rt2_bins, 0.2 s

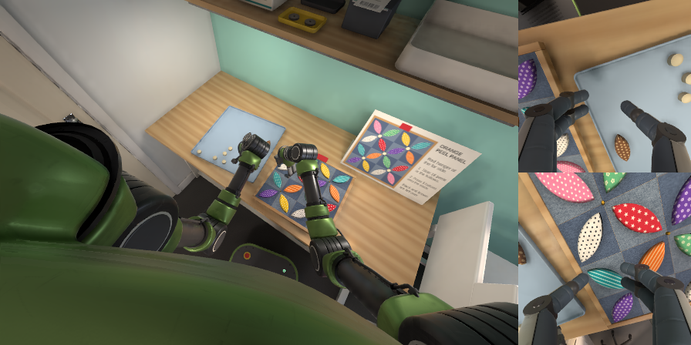R 543 64 82, 0 1 -100, -51 -86 -1, 44, tips 0 -31 145, 12 30 146, -12 30 146. L 509 233 83, 0 0 -100, 52 86 0, 44, tips 0 31 145, 12 -30 146, -12 -30 146. Base. Camera 94 21 882, 43 16 -89, 35 -94 0

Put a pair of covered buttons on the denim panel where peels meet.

0 128 128 128 128 128 128 166 128 128 128 128 128 128 128 128 128 128 128 128 128 128 128 164 128 128 128 128 128 128 128 128 128 153 166 143
